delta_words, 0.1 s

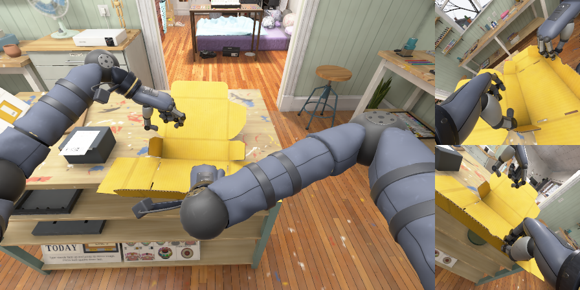R -40 440 307, -1 97 24, -4 -24 97, 0, tips 16 40 124, 21 52 126, 5 51 124, -12 49 122, -27 48 109. L -148 369 478, 8 100 1, -99 9 -8, 29, tips 16 -17 107, 16 -77 108, 6 -43 74, -10 -40 66, -22 -39 59. Base. Head -1 42. Camera 500, 0 67 74, 100 0 0

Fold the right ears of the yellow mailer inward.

R right 27 down 1 away 6 tipaway 0t506540475i497474486m500492496r501494497l500500500 L down 1 open 1t500500500i500500500m500500500r500500500l500500500 B500500500
